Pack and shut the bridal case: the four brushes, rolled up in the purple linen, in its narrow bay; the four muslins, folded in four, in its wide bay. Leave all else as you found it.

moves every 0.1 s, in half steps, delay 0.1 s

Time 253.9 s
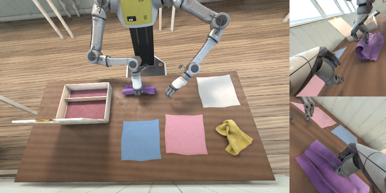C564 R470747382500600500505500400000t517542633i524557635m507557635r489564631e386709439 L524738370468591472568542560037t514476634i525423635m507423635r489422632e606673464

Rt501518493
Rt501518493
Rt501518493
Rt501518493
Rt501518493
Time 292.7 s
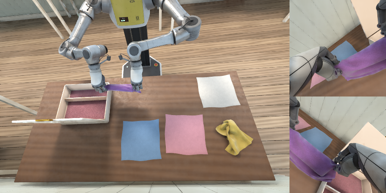C564 R417699364500600501502501400000t518546633i527559636m507557635r489552632e348684434 L470699365500600501496499600000t518455633i525440635m506441635r489446632e550649427

Rt501517493 Lt501483493 B500495500
Rt501517493 Lt501483493 B500493500
Rt501517493 Lt501483493 B500492501
Rt501517493 Lt501483493 B500492501
Rt501517493 Lt501483493 B500491500
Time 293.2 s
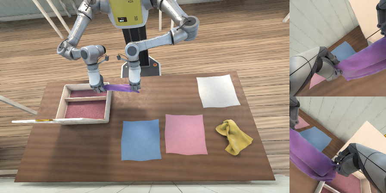C564 R414699364500600501502501400000t518546633i527559636m507557635r489552632e345684434 L466699365500600501496499600000t518455633i525440635m506441635r489446632e547649427

Rt501517493 Lt501483493 B500490500
Rt501517493 Lt501483493 B500490500
Rt501517493 Lt501483493 B500490500
Rt501517493 Lt501483493 B500490500
Rt501517493 Lt501483493 B500490500
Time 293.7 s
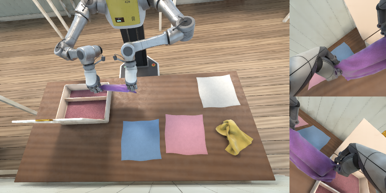C564 R409699364500600501502501400000t518546633i527559636m507557635r489552632e339684434 L461699365500600501496499600000t518455633i525440635m506441635r489446632e541649427

Rt501517493 Lt501483493 B500491500
Rt501517493 Lt501483493 B500492500
Rt501517493 Lt501483493 B500494500
Rt501517493 Lt501483493 B500495500
Rt501517493 Lt501483493 B500496500
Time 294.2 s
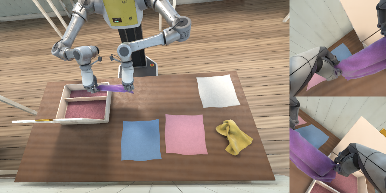C564 R404699363500600501502501400000t518546633i527559636m507557635r489552632e335684434 L456699365500600501496499600000t518455633i525440635m506441635r489446632e537649427

Rt501517493 Lt501483493
Rt501517493 Lt501483493 B500499500
Rt501517493 Lt501483493 B500499500
Rt501517493 Lt501483493 B500497500
Rt501517493 Lt501483493 B500496500
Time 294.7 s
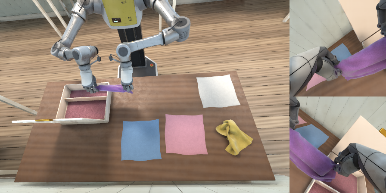C564 R403699363500600501502501400000t518546633i527559636m507557635r489552632e334684434 L455699365500600501496499600000t518455633i525440635m506441635r489446632e536649427

Rt501517493 Lt501483493 B500495500
Rt501517493 Lt501483493 B500493500
Rt501517493 Lt501483493 B500492500
Rt501517493 Lt501483493 B500491500
Rt501517493 Lt501483493 B500491500
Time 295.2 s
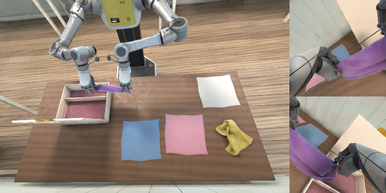C564 R399699363500600501502501400000t518546633i527559636m507557635r489552632e330684434 L452699365500600501496499600000t518455633i525440635m506441635r489446632e532649427

Rt501517493 Lt501483493 B500490500
Rt501517493 Lt501483493 B500490500
Rt501517493 Lt501483493 B500490500
Rt501517493 Lt501483493 B500490500
Rt501517493 Lt501483493 B500491500
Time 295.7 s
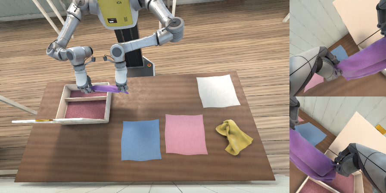C564 R394699363500600501502501400000t518546633i527559636m507557635r489552632e325684434 L446699365500600501496499600000t518455633i525440635m506441635r489446632e527649427

Rt501517493 Lt501483493 B500492500
Rt501517493 Lt501483493 B500493500
Rt501517493 Lt501483493 B500494500
Rt501517493 Lt501483493 B500495500
Rt501517493 Lt501483493 B500497500
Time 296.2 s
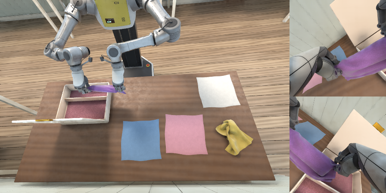C564 R390699363500600501502501400000t518546633i527559636m507557635r489552632e321684434 L442699364500600501496499600000t518455633i525440635m506441635r489446632e523649427

Rt501517493 Lt501483493
Rt501517493 Lt501483493 B500499500
Rt501517493 Lt501483493 B500498500
Rt501517493 Lt501483493 B500497500
Rt501517493 Lt501483493 B500495500
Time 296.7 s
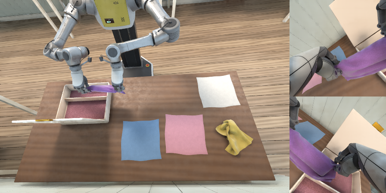C564 R389699363500600501502501400000t518546633i527559636m507557635r489552632e320684434 L441699364500600501496499600000t518455633i525440635m506441635r489446632e522649427

Rt501517493 Lt501483493 B500493501
Rt501517493 Lt501483493 B500493501
Rt501517493 Lt501483493 B500492500
Rt501517493 Lt501483493 B500491500
Rt501517493 Lt501483493 B500490500
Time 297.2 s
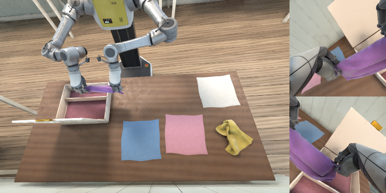C564 R385699363500600501502501400000t518546633i527559636m507557635r489552632e316684433 L438699364500600501496499600000t518455633i525440635m506441635r489446632e518649427

Rt501517493 Lt501483493 B500490500
Rt501517493 Lt501483493 B500490500
Rt501517493 Lt501483493 B500490500
Rt501517493 Lt501483493 B500490500
Rt501517493 Lt501483493 B500491500
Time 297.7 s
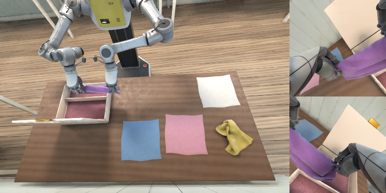C564 R380699363500600501502501400000t518546633i527559636m507557635r489552632e310684433 L432699364500600501496499600000t518455633i525440635m506441635r489446632e513649426

Rt501517493 Lt501483493 B500492500
Rt501517493 Lt501483493 B500493500
Rt501517493 Lt501483493 B500494500
Rt501517493 Lt501483493 B500496500
Rt501517493 Lt501483493 B500498500
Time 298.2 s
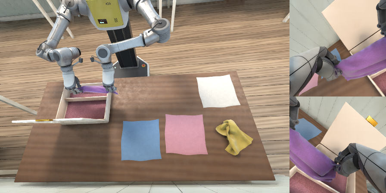C564 R376699363500600501502501400000t518546633i527559636m507557635r489552632e307684433 L428699364500600501496499600000t518455633i525440635m506441635r489446632e509649426

Rt501517493 Lt501483493
Rt501517493 Lt501483493 B500499500
Rt501517493 Lt501483493 B500498500
Rt501517493 Lt501483493 B500496500
Rt501517493 Lt501483493 B500494500
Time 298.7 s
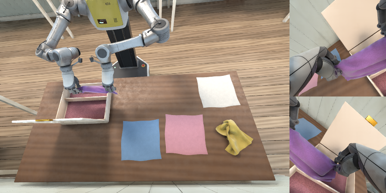C564 R375699363500600501502501400000t518546633i527559636m507557635r489552632e306684433 L427699364500600501496499600000t518455633i525440635m506441635r489446632e508649426

Rt501517493 Lt501483493 B500493500
Rt501517493 Lt501483493 B500493500
Rt501517493 Lt501483493 B500492500
Rt501517493 Lt501483493 B500491500
Rt501517493 Lt501483493 B500490500
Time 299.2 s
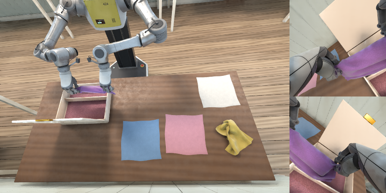C564 R371699363500600501502501400000t518546633i527559636m507557635r489552632e302684433 L423699364500600501496499600000t518455633i525440635m506441635r489446632e504649426

Rt501517493 Lt501483493 B500490500
Rt501517493 Lt501483493 B501490500
Rt501517493 Lt501483493 B501490500
Rt501517493 Lt501483493 B500491500
Rt501517493 Lt501483493 B500492500
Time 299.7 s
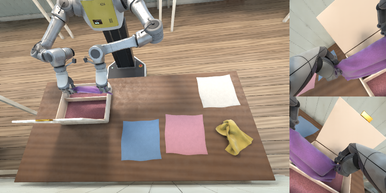C564 R366699362500600501502501400000t518546633i527559636m507557635r489552632e297684433 L418699364500600501496499600000t518455633i525440635m506441635r489446632e499649426

Rt501517493 Lt501483493 B500493500
Rt501517493 Lt501483493 B500494500
Rt501517493 Lt501483493 B500495500
Rt501517493 Lt501483493
Rt501517493 Lt501483493 B500499500
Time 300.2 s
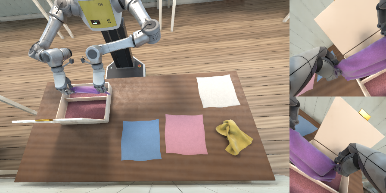C564 R362699362500600501502501400000t518546633i527559636m507557635r489552632e293684433 L414699364500600501496499600000t518455633i525440635m506441635r489446632e495649426

Rt501517493 Lt501483493
Rt501517493 Lt501483493
Rt501517493 Lt501483493
Rt501517493 Lt501483493
Rt501517493 Lt501483493
Rt501517493 Lt501483493
Rt501517493 Lt501483493
Rt501517493 Lt501483493
Rt501517493 Lt501483493
Rt501517493 Lt501483493
Rt501517493 Lt501483493
Rt501517493 Lt501483493
Rt501517493 Lt501483493
R500500502t501517493 Lt501483493
R496500499t501517493 L498500502t501483493
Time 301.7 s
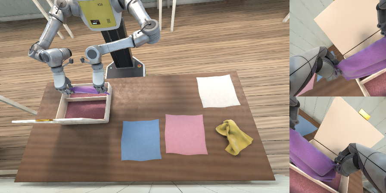C564 R362699362500600501502501400000t518546633i527559636m507557635r489552632e293684433 L414699364500600501496499600000t518455633i525440635m506441635r489446632e495649426

R490500499t501517493 L494500499t501483493
R483502494t501517493 L486502496t501483493
R475502490t501517493 L481502493t501483493
R469502488t501517493 L475502488t501483493
R467502487t501517493 L472502486t501483493
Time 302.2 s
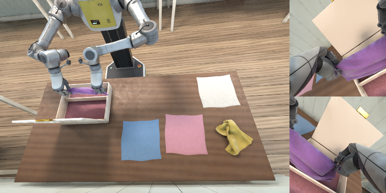C564 R357700360500600501502501400000t518546633i527559636m507557635r489552632e290684434 L410700361500600501496499600000t518455633i525440635m506441635r489446632e491650424

R467504487t501517493 L468504485t501483493
R469506488t501517493 L466504485t501483493
R470508486t501517493 L466506485t501483493
R469510488t501517493 L468510485t501483493
R471514490t501517493 L470516486t501483493
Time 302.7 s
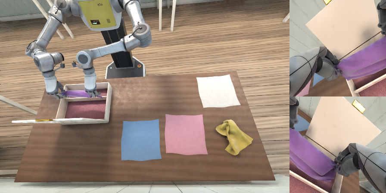C564 R348702355500600501502501400000t518546633i527559636m507557635r489552632e286684437 L401701357500600502496498600000t518455633i525440635m506441635r489446632e481651421

R473518490t501517493 L471520488t501483493
R475522490t501517493 L475524490t501483493
R479526491t501517493 L477528493t501483493e476514497
R484528496t501517493 L482534496t501483493e480516497
R488532498t501517493 L488536498498502502500t501483493e488522498
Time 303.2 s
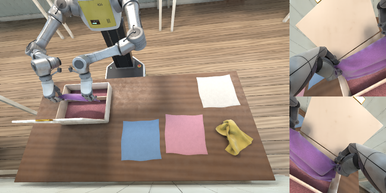C564 R342707353500600501502501400000t518546633i527559636m507557635r489552632e284685439 L394707354500600501496499600000t518455633i525440635m506441635r489446632e474654419

R492534501t501517493 L494538501t501483493e492524499
R496534501t501517493 L495538503t501483493e492522499
R498536502t501517493 L497538504t501483493
R499536504t501517493 L499538504t501483493
R501534504t501517493 L501532504t501483493
